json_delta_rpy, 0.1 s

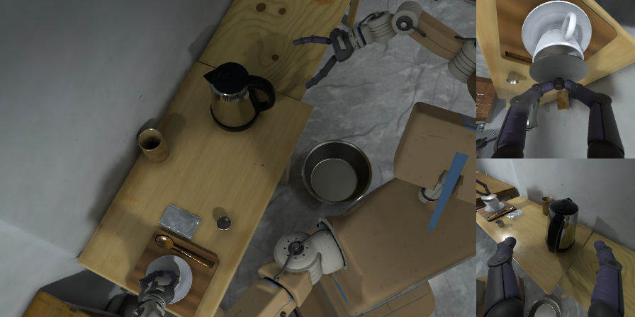R 556 -18 270, 22 88 -42, 97 -24 0, 126, tips 0 -74 146, 0 74 147. L 203 600 127, 57 -22 -79, 36 93 0, 13, tips 0 21 145, 0 -9 144. Base. Camera -113 408 1513, 36 -10 -93, -42 -90 -7

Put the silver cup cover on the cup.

{"left": {"grip": 0.00}}
